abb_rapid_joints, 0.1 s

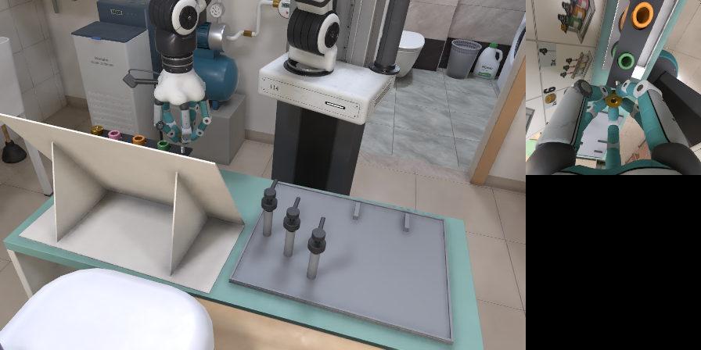R joints 9 15 110 1 55 -165, 539 -70 161, 0 1 -100, -91 41 0, 22, tips 0 -18 145, 18 -6 145, 11 16 146, -11 15 145, -18 -5 145. Torso joints 693. Base. Camera 1134 447 634, -71 -38 -60, -50 86 5
MoveAbsJ [8.7,14.8,109.9,0.6,55.0,-164.9], vmax, fine, tool0;
g_MoveTo 21.6;
Set_thumb [0.0,-17.9,145.2];
Set_index [18.2,-5.8,145.4];
Set_middle [11.2,16.0,145.5];
Set_ring [-11.1,15.4,145.1];
Set_little [-17.5,-5.3,145.0];
Set_torso [693.1];
Set_base [0.0,0.0,0.0];

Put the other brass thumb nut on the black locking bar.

MoveAbsJ [9.6,15.7,110.7,0.2,53.2,-166.4], vmax, fine, tool0;
g_MoveTo 6.7;
Set_thumb [0.0,-10.9,141.7];
Set_index [7.1,-0.8,139.2];
Set_middle [4.8,4.7,138.8];
Set_ring [-4.4,5.6,139.2];
Set_little [-7.2,-1.4,139.2];
